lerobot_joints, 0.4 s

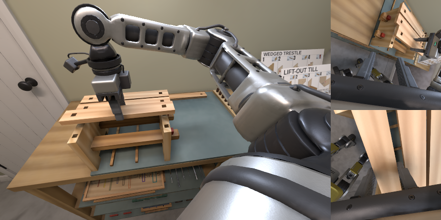R joints 99 40 -81 108 101 -102 13, 401 -140 224, -1 0 -100, 84 -55 0, 46. L joints 97 61 -71 103 -56 77 -149, 437 162 326, 13 -68 -72, -33 -72 62, 44. Torso joints 458. Base. Camera 105 -55 460, 57 -51 -64, -66 -75 0
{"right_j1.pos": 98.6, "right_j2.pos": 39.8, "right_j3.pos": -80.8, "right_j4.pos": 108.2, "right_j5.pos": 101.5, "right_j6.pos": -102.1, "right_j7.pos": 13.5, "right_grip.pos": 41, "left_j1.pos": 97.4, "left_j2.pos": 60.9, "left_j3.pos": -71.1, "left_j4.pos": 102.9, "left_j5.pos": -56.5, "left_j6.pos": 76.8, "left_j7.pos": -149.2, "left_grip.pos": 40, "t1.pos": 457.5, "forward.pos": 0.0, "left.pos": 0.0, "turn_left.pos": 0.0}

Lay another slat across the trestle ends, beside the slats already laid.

{"right_j1.pos": 97.5, "right_j2.pos": 40.3, "right_j3.pos": -80.6, "right_j4.pos": 108.9, "right_j5.pos": 100.6, "right_j6.pos": -101.6, "right_j7.pos": 13.4, "right_grip.pos": 31, "left_j1.pos": 97.3, "left_j2.pos": 60.9, "left_j3.pos": -71.1, "left_j4.pos": 102.9, "left_j5.pos": -56.5, "left_j6.pos": 76.7, "left_j7.pos": -149.2, "left_grip.pos": 40, "t1.pos": 457.8, "forward.pos": 0.0, "left.pos": -0.1, "turn_left.pos": 0.0}
